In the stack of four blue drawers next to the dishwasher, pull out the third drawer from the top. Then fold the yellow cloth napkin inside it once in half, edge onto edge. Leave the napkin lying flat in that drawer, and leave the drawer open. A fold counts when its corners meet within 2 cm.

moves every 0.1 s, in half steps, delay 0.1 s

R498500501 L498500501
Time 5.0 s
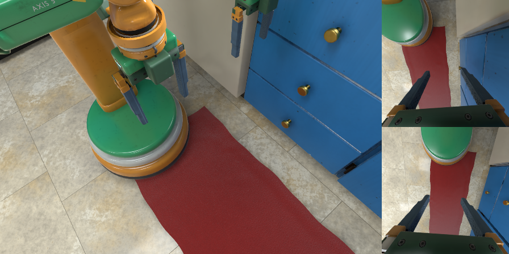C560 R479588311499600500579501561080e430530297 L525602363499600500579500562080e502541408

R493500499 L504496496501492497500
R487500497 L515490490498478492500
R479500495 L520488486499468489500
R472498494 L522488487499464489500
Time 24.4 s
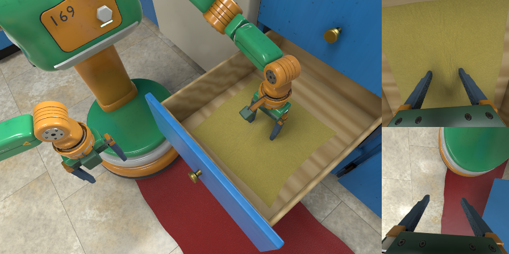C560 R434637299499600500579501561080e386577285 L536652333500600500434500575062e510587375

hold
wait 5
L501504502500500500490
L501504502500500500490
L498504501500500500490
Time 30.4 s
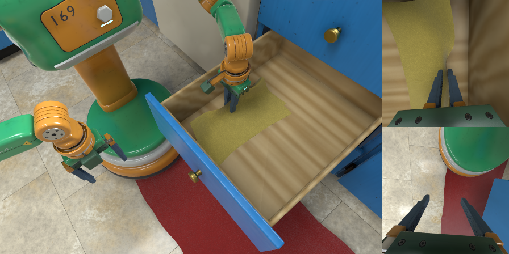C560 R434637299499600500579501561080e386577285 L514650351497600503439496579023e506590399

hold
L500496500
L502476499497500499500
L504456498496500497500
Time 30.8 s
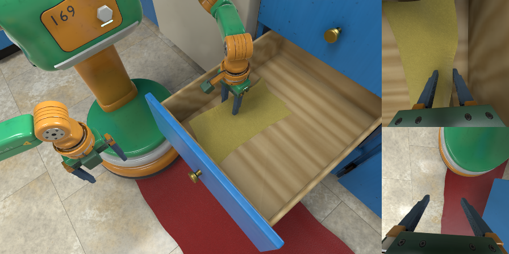C560 R434637299499600500579501561080e386577285 L514649350497600503439496579036e506590399

L504448498496500496500
L501452497496500497464e519482502
L501468497e519482502
L500484500499500498500e513486500
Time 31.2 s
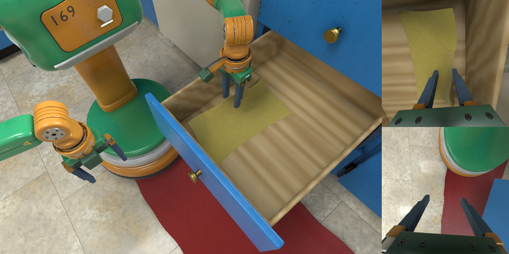C560 R434637299499600500579501561080e386577285 L515639350500600500439500579024e509588400

hold
hold
L500500500
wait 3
L513518507513500503500
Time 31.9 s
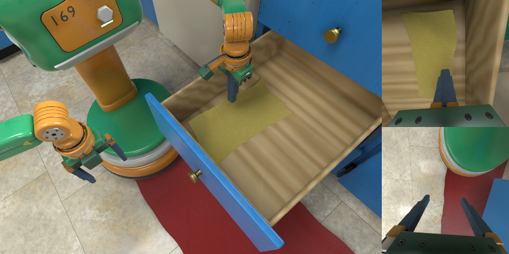C560 R434637299499600500579501561080e386577285 L515638350500600499439501579000e511586400

L526534516524500504500
L530540525531502504500
L531538531533504504500
L530532546535504503500
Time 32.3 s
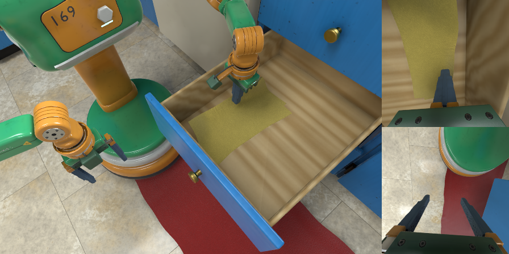C560 R434637299499600500579501561080e386577285 L520644353498599514439488578000e511587394

L526522556536504500500
L527512563533506499500
L530506563529506499500
L536504563522506500500
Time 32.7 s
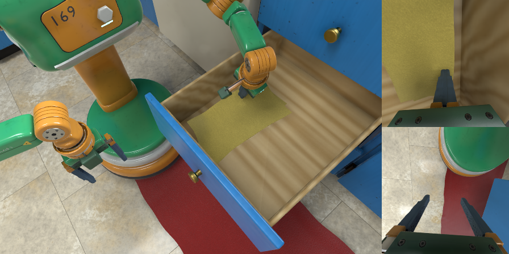C560 R434637299499600500579501561080e386577285 L526649363497593538442468575000e512587388

L540502558516504501500
L543500550
L537496538503500501500
L508488503496498502500
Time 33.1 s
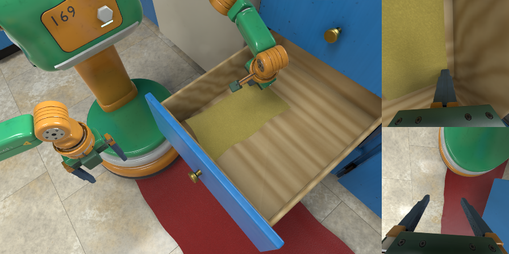C560 R434637299499600500579501561080e386577285 L534650375497587549444458572000e514584390

L479482466490496503500
L453482441483494506500e503498496
L439486432479492511500e507490496
L428492428475490517500e509488496
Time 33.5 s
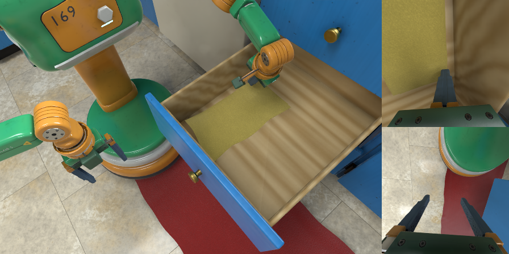C560 R434637299499600500579501561080e386577285 L532647371494590543444461573000e515584390

L423498431475488521500e504494496
L421504437474488524500e496506496
L420510439475486526500
L421516445477488525500
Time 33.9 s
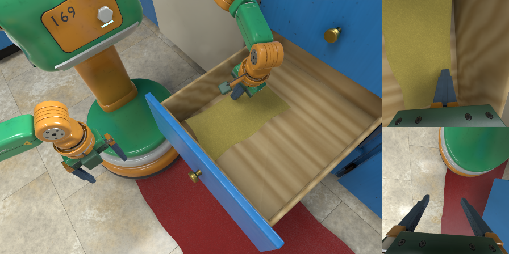C560 R434637299499600500579501561080e386577285 L516646357479594526443466575000e515583389

L421520450480488523500
L428516454484490521500
L432508454487492518500
L437502455489494514500
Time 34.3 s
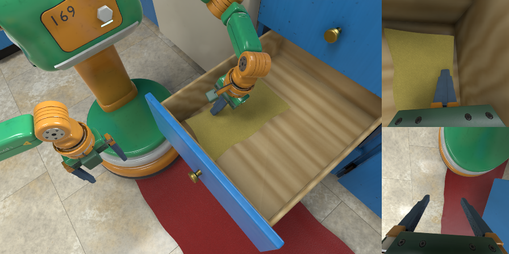C560 R434637299499600500579501561080e386577285 L500650346462592512442467575000e511587388

L438498457491494513500
L441498458491494513500
L450498462492496511500
L469498478495496507500
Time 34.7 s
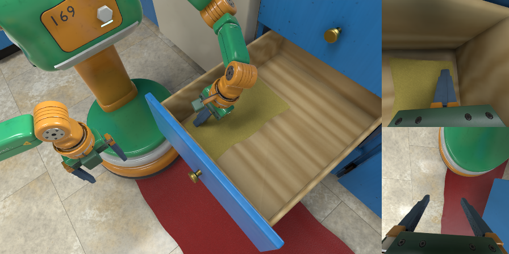C560 R434637299499600500579501561080e386577285 L488650337453588504443466574000e507591384

L489500492497498504500
hold
hold
L514474497496502491510
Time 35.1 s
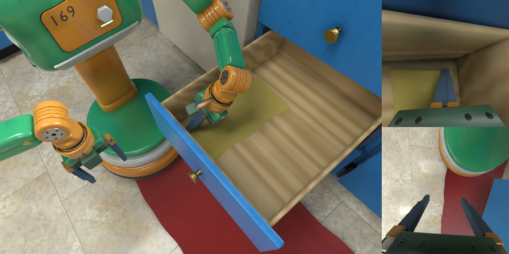C560 R434637299499600500579501561080e386577285 L484650334450587502443466574000e506592383

L530450494492502479523
L551436486491504473500
L568434479494504470521
L582434472498504470500e539454467
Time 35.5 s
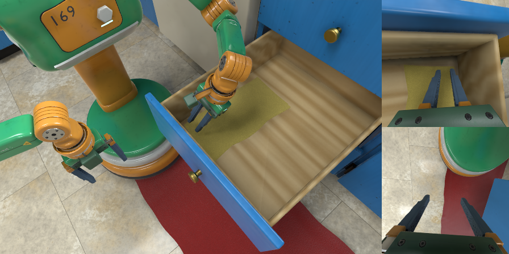C560 R434637299499600500579501561080e386577285 L490641332461592498440476577023e509589384

L592436470502502468521e542442459
L594438469504502467500e538434459
L592438470502502468516e530432462
L586442470501502470500e521440467
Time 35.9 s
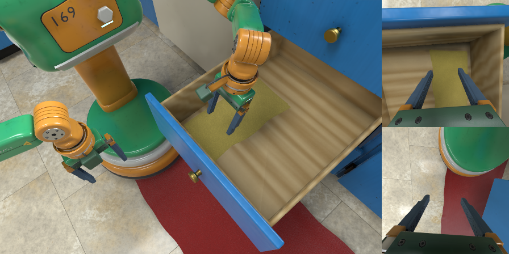C560 R434637299499600500579501561080e386577285 L508628326482598499438490578064e517578376

L572454475501502475500e513454471
L542472486501502484500e506472486
L516488496
hold
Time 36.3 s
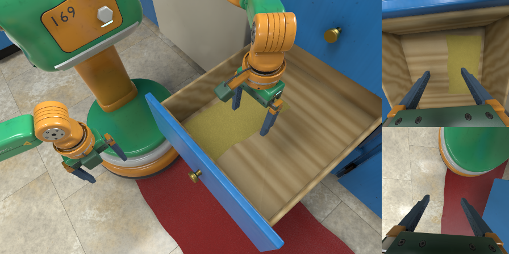C560 R434637299499600500579501561080e386577285 L522619321499600500439499579080e520568370

L500500500499500498500
hold
hold
hold
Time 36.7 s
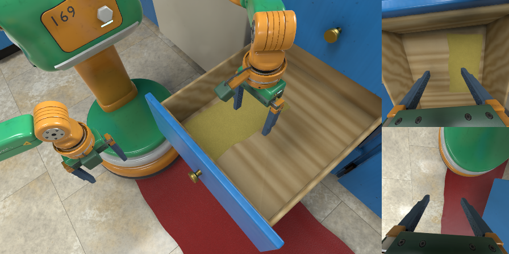C560 R434637299499600500579501561080e386577285 L523618321500600500439500579080e520568370

hold
hold
hold
hold
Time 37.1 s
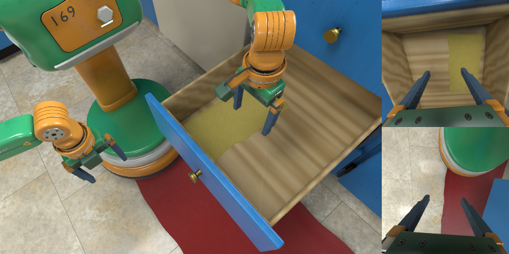C560 R434637299499600500579501561080e386577285 L523618321500600500439500579080e520568370

hold
hold
hold
hold
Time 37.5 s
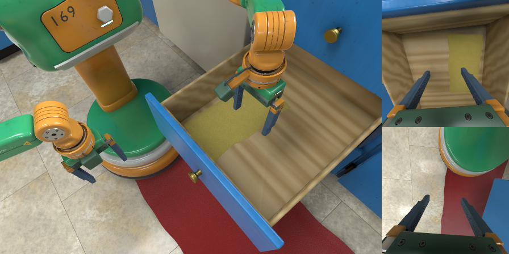C560 R434637299499600500579501561080e386577285 L523618321500600500439500579080e520568370

done
